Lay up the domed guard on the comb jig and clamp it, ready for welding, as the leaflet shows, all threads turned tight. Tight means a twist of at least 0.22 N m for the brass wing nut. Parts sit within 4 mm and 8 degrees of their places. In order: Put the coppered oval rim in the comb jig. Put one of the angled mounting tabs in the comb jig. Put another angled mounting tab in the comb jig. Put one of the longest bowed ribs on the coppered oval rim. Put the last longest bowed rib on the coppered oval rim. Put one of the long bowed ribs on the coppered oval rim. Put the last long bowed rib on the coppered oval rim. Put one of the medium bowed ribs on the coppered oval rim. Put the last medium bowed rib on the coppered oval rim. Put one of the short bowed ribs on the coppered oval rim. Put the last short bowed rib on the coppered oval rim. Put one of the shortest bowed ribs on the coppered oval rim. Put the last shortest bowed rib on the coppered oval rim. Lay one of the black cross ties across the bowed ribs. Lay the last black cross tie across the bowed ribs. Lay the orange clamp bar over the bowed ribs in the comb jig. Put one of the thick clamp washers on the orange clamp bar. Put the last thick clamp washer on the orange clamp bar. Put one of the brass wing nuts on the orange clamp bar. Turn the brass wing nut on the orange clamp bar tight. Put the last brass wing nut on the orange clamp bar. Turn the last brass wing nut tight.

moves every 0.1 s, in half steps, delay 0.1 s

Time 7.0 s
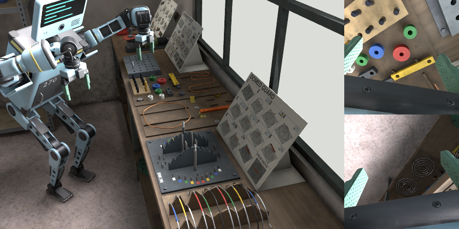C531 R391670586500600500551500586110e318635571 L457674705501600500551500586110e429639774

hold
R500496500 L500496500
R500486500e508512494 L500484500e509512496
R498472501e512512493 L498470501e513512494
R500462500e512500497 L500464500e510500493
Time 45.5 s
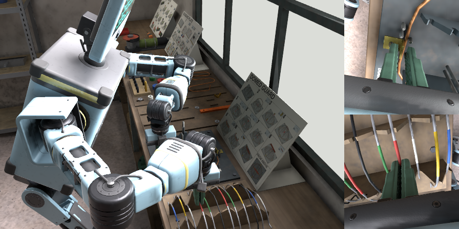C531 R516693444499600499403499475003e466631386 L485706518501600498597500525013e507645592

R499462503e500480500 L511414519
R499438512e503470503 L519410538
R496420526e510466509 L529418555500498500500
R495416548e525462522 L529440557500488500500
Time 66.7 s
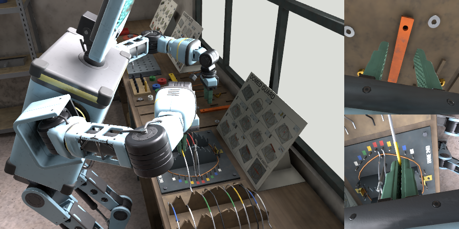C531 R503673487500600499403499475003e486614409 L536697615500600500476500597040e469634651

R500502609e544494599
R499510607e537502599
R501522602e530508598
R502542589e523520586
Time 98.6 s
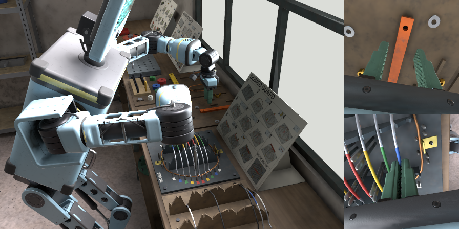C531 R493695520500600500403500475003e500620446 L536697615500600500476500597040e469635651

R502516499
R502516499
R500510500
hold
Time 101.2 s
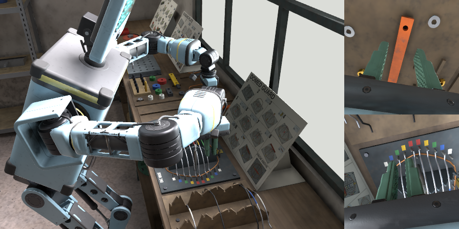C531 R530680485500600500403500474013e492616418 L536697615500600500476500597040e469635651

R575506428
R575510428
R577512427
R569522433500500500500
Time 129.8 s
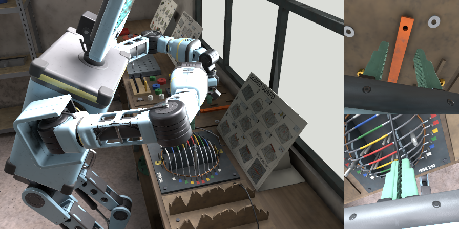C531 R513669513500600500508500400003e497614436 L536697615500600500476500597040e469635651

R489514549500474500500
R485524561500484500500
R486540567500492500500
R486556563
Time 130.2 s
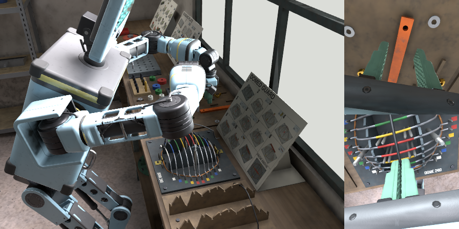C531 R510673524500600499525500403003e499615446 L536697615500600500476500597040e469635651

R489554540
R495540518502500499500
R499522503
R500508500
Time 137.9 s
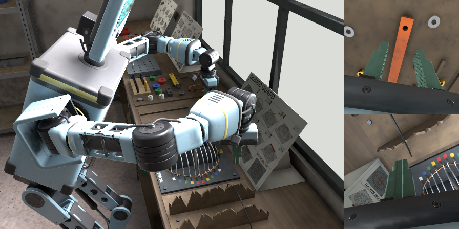C531 R546672466500600499400500502000e489615414 L536697615500600500476500597040e469635651

R499498478501494497513
R498498470500484491500
R498500466501476488500
R502504464502470486500
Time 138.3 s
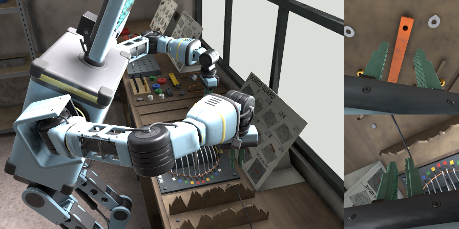C531 R546671461504600500400504494013e487615410 L536697615500600500476500597040e469635651

R501518462502470486500
R501544467501478488500
R499564474502490495500e485524476
R500562485501496497500e492520486
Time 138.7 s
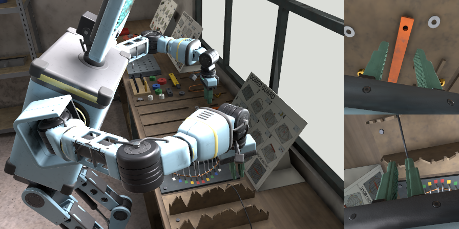C531 R546678453513599503404513476013e481619401 L536697615500600500476500597040e469635651

R499544494
R499524498
R500506500
hold
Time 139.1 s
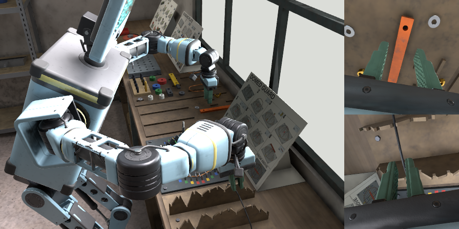C531 R546686452514599504404514475013e480622399 L536697615500600500476500597040e469635651

hold
R502514499
R503526501
R503530501
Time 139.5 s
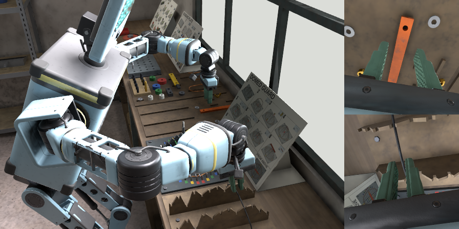C531 R546688452514599504404514475013e481623399 L536697615500600500476500597040e469635651

R503526501
R503516501
hold
hold
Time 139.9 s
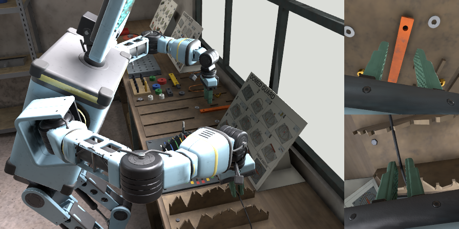C531 R547693452514599504404514475013e481626400 L536697615500600500476500597040e469635651

hold
R500500500500500500487
hold
hold
hold
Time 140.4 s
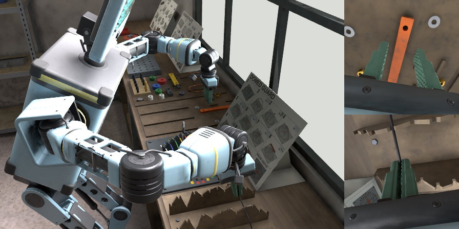C531 R547693452514599504404514475003e481625400 L536697615500600500476500597040e469635651

R500490500
R498474501
R496452506
R492430517
R483420536e503456512
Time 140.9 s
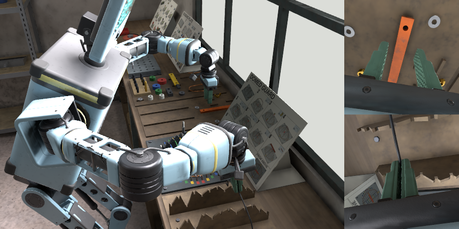C531 R546687452514599504404514475003e481623400 L536697615500600500476500597040e469635651

R473426558
R471446559501510502500
R478470540502524504500
R484486529502532504500
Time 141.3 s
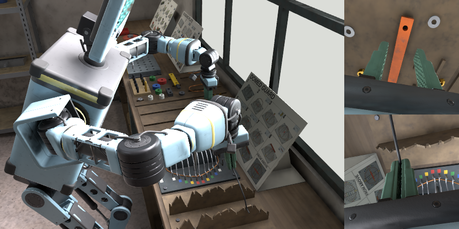C531 R541672463514599503404514478003e482615403 L536697615500600500476500597040e469635651

R485492526502534504500
R486492528502536504500
R485490531502536504500
R482492534502536504500e510482522
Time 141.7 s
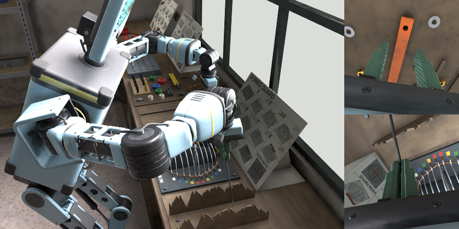C531 R538669469512599501401512503003e484613407 L536697615500600500476500597040e469635651

R480494535503536503500
R479496538503534503500
R478496540502534504500
R476496545502534504500
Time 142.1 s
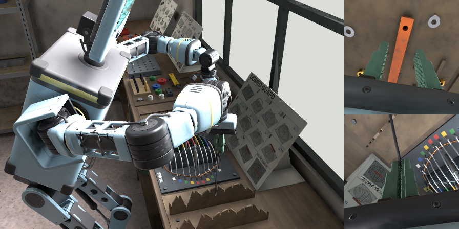C531 R534668476510600500405509530003e487610412 L536697615500600500476500597040e469635651

R476498550502536504500
R476500550502536504500
R475500548502536504500e513488534
R476502545503536503500e510486533
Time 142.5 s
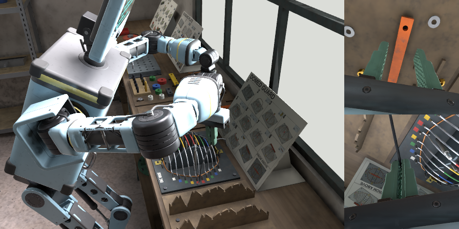C531 R529667487507600498416506554003e490608419 L536697615500600500476500597040e469635651

R477502543503534503500
R480504539502534504500
R481502537502536504500
R482506534502536504500
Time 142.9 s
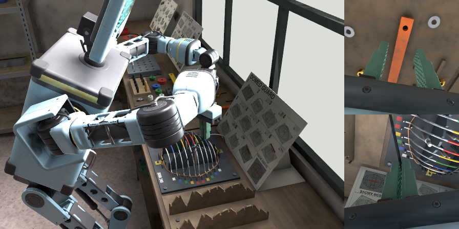C531 R524668496504600498434504575003e492606426 L536697615500600500476500597040e469635651

R483506531503536503500
R484506529503536503500
R485506526502534504500e504490524
R483510531502530504500e505492526
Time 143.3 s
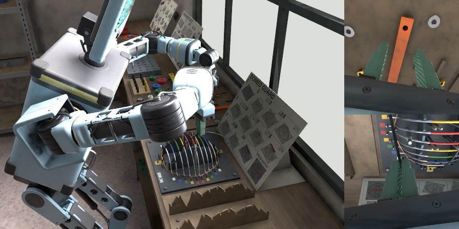C531 R520669503501600499457501590003e494606431 L536697615500600500476500597040e469635651

R479516542501524502500
R473534553501516502500
R474550555
R478556545
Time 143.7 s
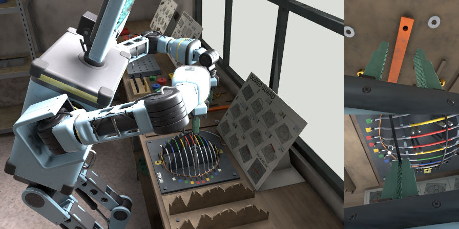C531 R515673512499600500474500597003e496606439 L536697615500600500476500597040e469635651

R486548524
R496532506
R500514500
hold
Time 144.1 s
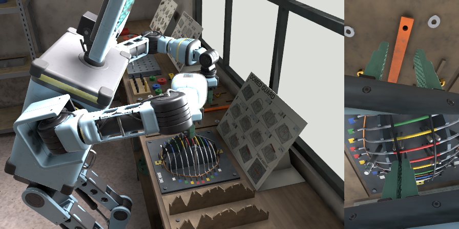C531 R512683518499600500475500597003e498611444 L536697615500600500476500597040e469635651

hold
R500506500
R500514500
R497518499499502498500e502504504
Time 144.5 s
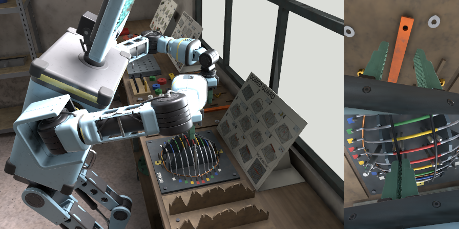C531 R512685518499600500475500597003e498612444 L536697615500600500476500597040e469635651

R499518498e501500506
R500516500
R500516500
hold
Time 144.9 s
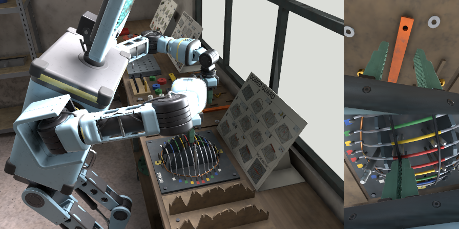C531 R512689518500600500475500597003e499613445 L536697615500600500476500597040e469635651

hold
hold
L515504504
L534510509
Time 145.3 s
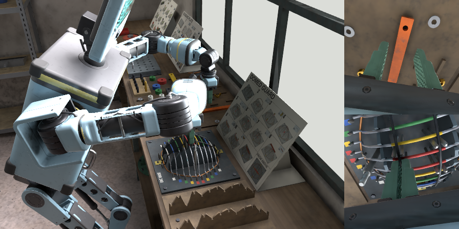C531 R512689518500600500475500597003e499613445 L537697615500600500476500597040e469635651

L557518516
L571526521500498500500
L555544515
L528556509
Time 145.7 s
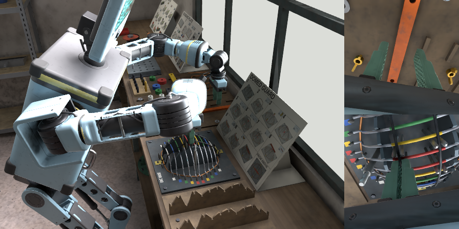C531 R512689518500600500475500597003e499613445 L549702619500600500475500597040e476637645

L511550504
L503534501
L499518498
L500506500500500500500
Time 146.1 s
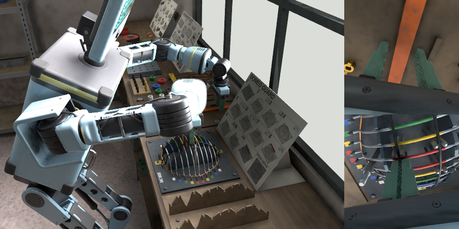C531 R512689518500600500475500597003e499613445 L551711620500600500475500597040e480641642

hold
hold
R500500500500500500510 L500500500500500500460
hold
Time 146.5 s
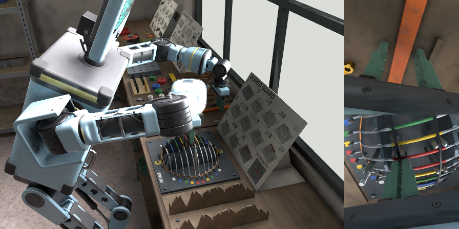C531 R512689518500600500475500597003e499613445 L551712620500600500475500597040e480641642

hold
hold
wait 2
R500492500 L500490500
R500478500 L500474500
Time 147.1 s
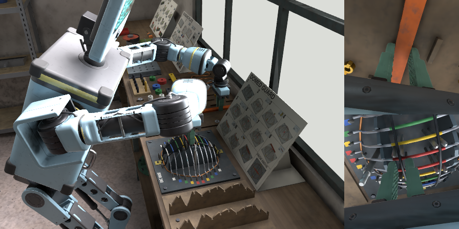C531 R512689518500600500475500597013e499613445 L551712620500600500475500597022e480641642

R501456493 L499446498e496476506
R503434481 L497418493e495464509
R505426461 L494402481e496464506
R507434438 L489398470e499466503
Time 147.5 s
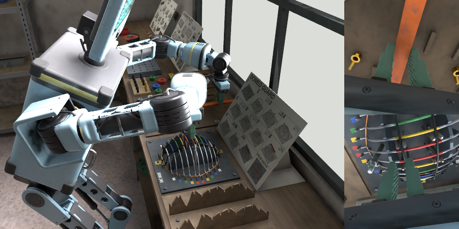C531 R513680516500600500475500597013e497609442 L551701619500600500475500597022e479637643

R512448418 L483402457e497464503
R512466407 L474414441e504470498
R514478402 L474430437500506500500e505476496
R515486401 L479448443500518500500
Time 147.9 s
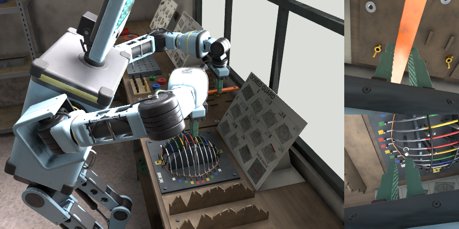C531 R515669500500600500475500597013e492604427 L547681610500600500475500597022e479630644

R515496400e462506423 L479470452501526502500
R515498400e459508426 L481476458498532501500
R515500400e456510430 L484480459498536501500
R515502400 L483482457500536500500
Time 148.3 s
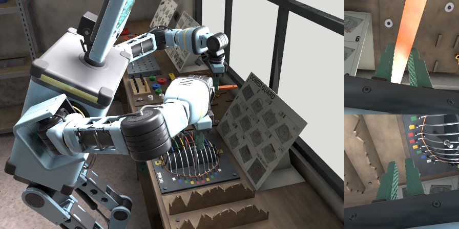C531 R518667478500600500475500597013e483605409 L543673599500600500493500600022e480627642

R514502404 L480486454500536500500
R514502408 L478486451500536500500
R513502424 L478488444500536500500
R507502447 L476488441498536501500
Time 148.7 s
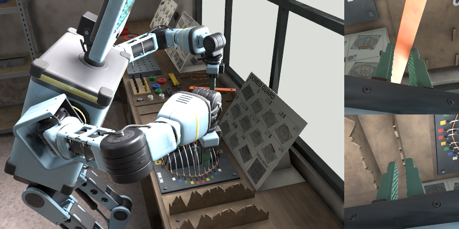C531 R522667457500600500475500597013e474609396 L539670589500600500521500598022e483626640

R504502470e485500487 L473492438498536501500
R501500487 L471494434500536500500
R501500497 L469496430500536500500e525492472
L469498430500536500500e526492469
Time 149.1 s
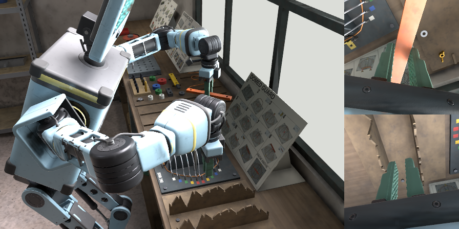C531 R523667449500600500475500597013e470610392 L533668575500600500547500589022e487625635

L472498431500536500500e527494466
L474500435498536501500e525496467
L474500441498536501500
L477500449500536500500
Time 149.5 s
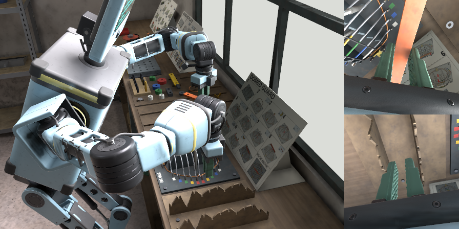C531 R523668449500600500475500597013e470610392 L527668560500600500569500572022e493624628

L479500452500538500500
L482500453498536501500
L483500457498536501500
L483502462500536500500
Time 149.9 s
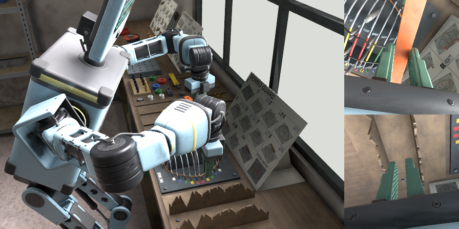C531 R523668449500600500475500597013e470610392 L522669549500600500586500550022e498624621

L481502458500532500500
L477504447500526500500
L474512435500518500500e522500451
L469520424e525502437
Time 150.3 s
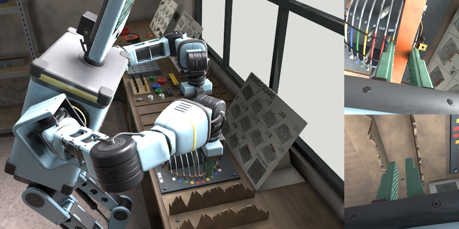C531 R523668449500600500475500597013e470610392 L518670539500600500596500528022e502625613

L472524431e521506443
L481528456e512512464
L491522480e505512487
L496510495e501506497
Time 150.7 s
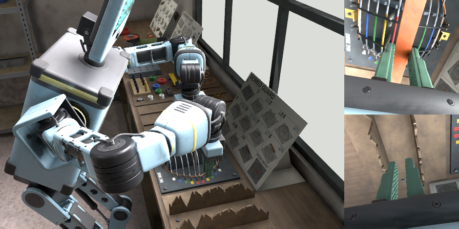C531 R523668449500600500475500597013e470610392 L513676526500600500597500525022e506627602

hold
hold
hold
L500500500
L500506500
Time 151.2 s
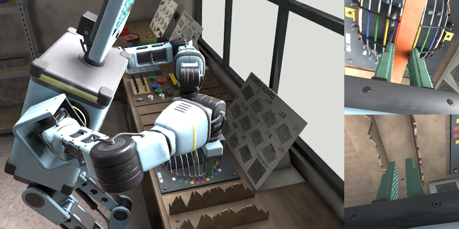C531 R523668449500600500475500597013e470610392 L512677525500600500597500525022e506628601

L498508501
L497508499
L497508499499500498500
L498510501
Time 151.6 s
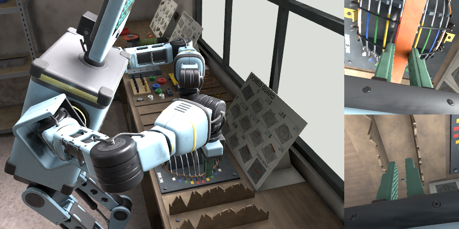C531 R523668449500600500475500597013e470610392 L512679525500600500597500525022e506629601

L501510502
L500510500
L500508500
L499508498
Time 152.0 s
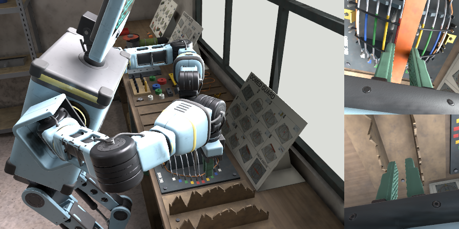C531 R523668449500600500475500597013e470610392 L512682525500600500597500525022e506630602

L500510500
L500510500
L498508501
L498508501
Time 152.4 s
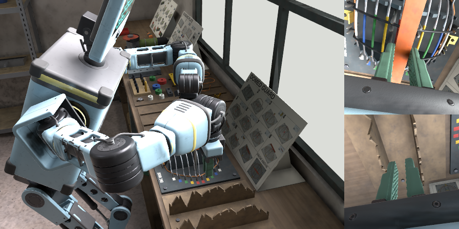C531 R523668449500600500475500597013e470610392 L512684525500600500597500525022e506632602

L500510500
L500510500
L500508500
L500504500
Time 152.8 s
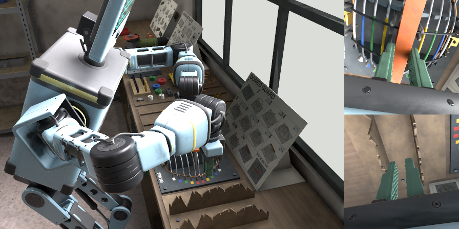C531 R523668449500600500475500597013e470610392 L512687525500600500597500525022e506633602

hold
hold
L500500500500500500510
L500500500500500500508
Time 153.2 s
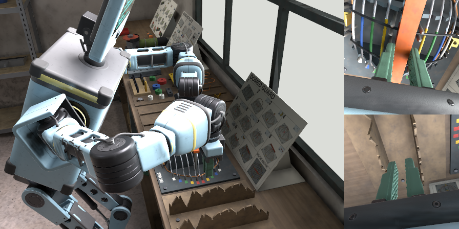C531 R523668449500600500475500597013e470610392 L512687525500600500597500525024e506633602

hold
hold
L500496500
L499482503
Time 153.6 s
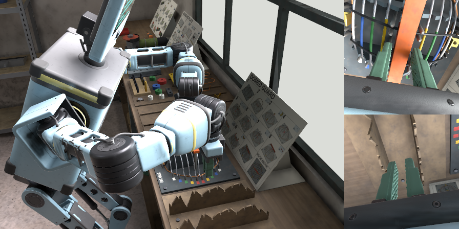C531 R523668449500600500475500597013e470610392 L512687525500600500597500525030e506633601

L502468519
L507466550
L510472577e474480575
L511480594e464484586
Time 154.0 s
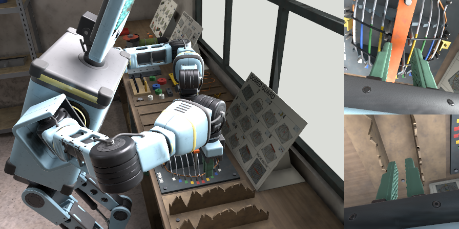C531 R523668449500600500475500597013e470610392 L513681532500600500597500525030e505631606

L512488602500500500503e455494587
L512492602e449500588
L510496603e445504583
L513496604e439498579
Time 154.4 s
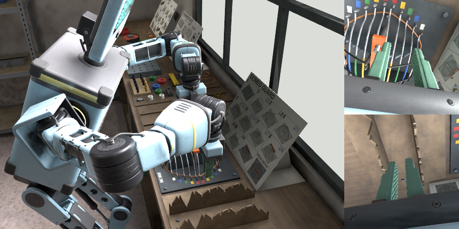C531 R523668449500600500475500597013e470610392 L515678554501600500597500525033e495629626

L513498604
L512500602
L512502602501500502500
L512502602
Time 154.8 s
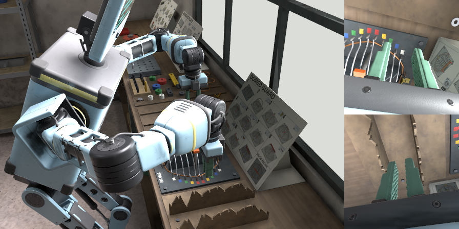C531 R523668449500600500475500597013e470610392 L517678577500600500597500525033e481629642

L512506602
L512510602
L512514602
L512520602
